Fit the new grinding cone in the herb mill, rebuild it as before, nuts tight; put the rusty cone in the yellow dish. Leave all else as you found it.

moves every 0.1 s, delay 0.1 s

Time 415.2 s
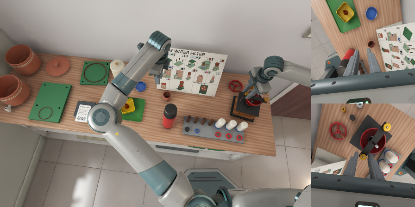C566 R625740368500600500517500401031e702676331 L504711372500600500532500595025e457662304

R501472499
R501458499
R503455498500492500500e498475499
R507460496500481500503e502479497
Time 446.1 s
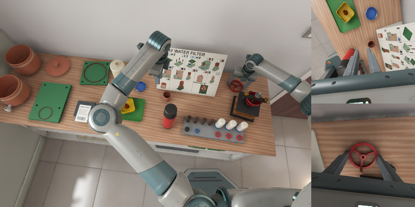C566 R632783404501600500595500468088e682701336 L504711372500600500532500595025e457663304

R500499499
hold
hold
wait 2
R501490499
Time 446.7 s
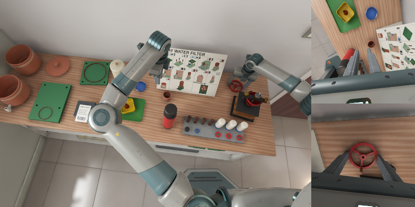C566 R632783404500600500595499468088e682701336 L504711372500600500532500595025e457663304

R501479499
R501459499e504478503
R500442499e505468503
R500426499500495501500e505460504
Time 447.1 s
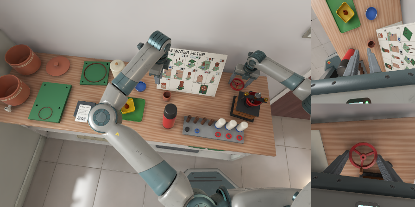C566 R632774404500600500595500468088e683698336 L504711372500600500532500595025e457663304

R501419498500488501500e503459504
R502416495500472500500e504456502
R502416489500457500500
R503420477499447500500
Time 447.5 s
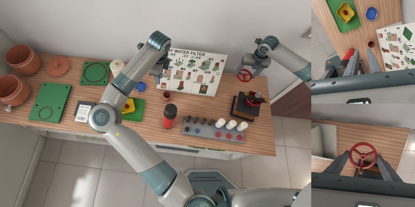C566 R632746403500600501599500490088e686682337 L504711372500600500532500595025e457663304

R505428462499443500500
R507450443499442500500e535478485
R510472429500442500500e545490480
R511490423499445500500e546500478
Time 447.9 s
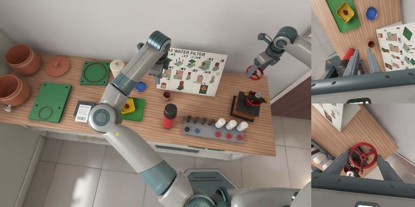C566 R634723389500600501583499556088e695670334 L504710372500600500532500595025e457663304

R510501427499450500500e539506480
R507508445498462500500
R504513465498475500500
R502511483498487500500
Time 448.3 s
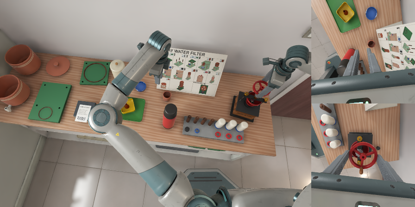C566 R637723365500600501536499593088e711671326 L504710372500600500532500595025e457663304

hold
hold
hold
hold
R500502499
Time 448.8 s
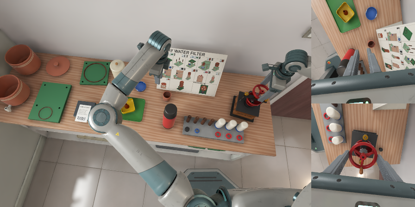C566 R637725363500600500532500595088e712672325 L504711372500600500532500595025e457663304

R500505499
R500508499
R501508499
R501508499
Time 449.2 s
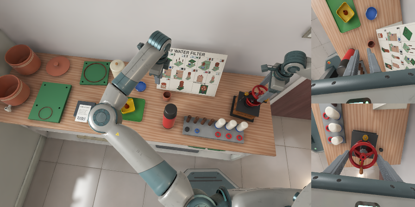C566 R637728364500600500532500595088e712673325 L504711372500600500532500595025e457663304

R501507499
hold
hold
hold
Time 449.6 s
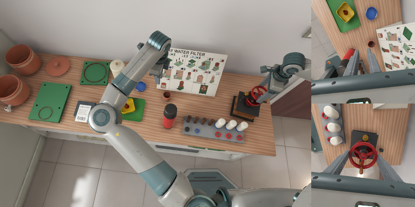C566 R637729364500600500532500595088e712674325 L504710372500600500532500595025e457663304

hold
R501500500
R501500501
R501501501
hold
R501500499
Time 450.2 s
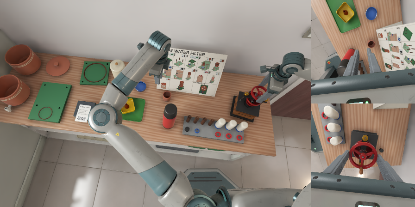C566 R637730364500600499532501595088e712675326 L504711372500600500532500595025e457663304

hold
hold
hold
R500503499
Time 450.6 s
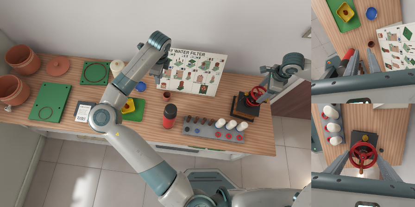C566 R637730364500600500532501595088e712675325 L504711372500600500532500595025e457663304

R500506499
R501508499
R501506499
hold
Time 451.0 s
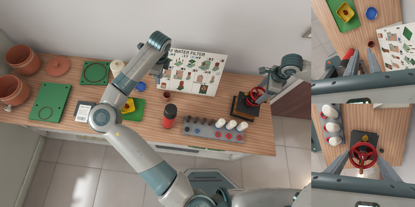C566 R637732364500600499532500595088e712676326 L504711372500600500532500595025e457663304

R500501499
hold
hold
R501500499500500500511
hold
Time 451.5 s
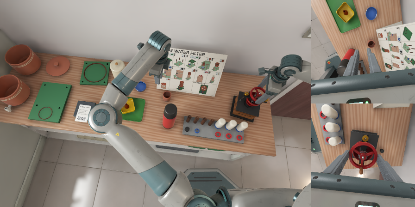C566 R637733364500600500532500595090e712676325 L504710372500600500532500595025e457663304

hold
hold
R500495499
R500487499
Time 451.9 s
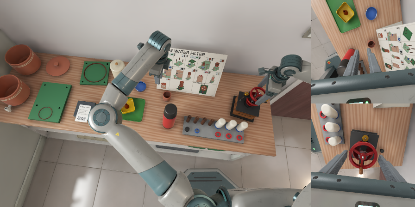C566 R637733364500600500532500595099e712676325 L504711372500600500532500595025e457663304

R501472501500498500500
R503455504500495500500
R512453518500487500460
R524467539500476500460e494483502
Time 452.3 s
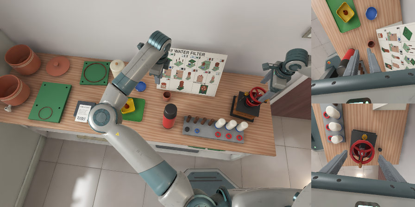C566 R638722365500600500528500596099e712672326 L504711372500600500532500595025e457663304

R534492554500466500460
R536516557501461500477
R530540547501458500500
R520561531501458500500
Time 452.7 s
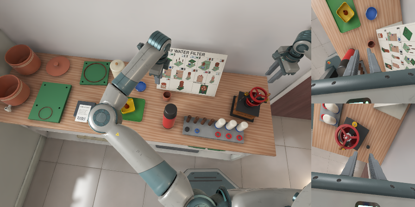C566 R650723385500600499481501598036e710671327 L504711372500600500532500595025e457663304

R512575516501459500500e500537501
R506583507502462500500
R503583502502470500500
R501579500501482500500
